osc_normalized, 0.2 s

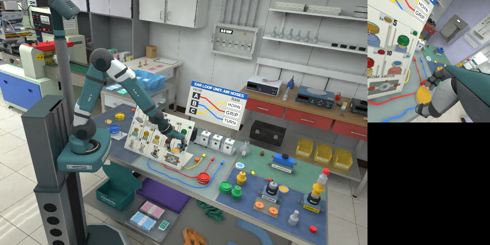R 508 78 1034, 0 -1 -100, 99 15 0, 46, tips 15 13 124, 24 74 125, 6 74 125. Base. Camera 429 -1027 1786, 9 88 -47, 99 -5 9

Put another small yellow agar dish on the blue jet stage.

[-0.097, 0.247, 0.119, -0.001, -0.001, 0.146, 0.36, 0.000, 0.000, 0.000, 0.000, 0.000, 0.000, 0.000, 0.000, 0.000, 0.000, 0.000, 0.000]
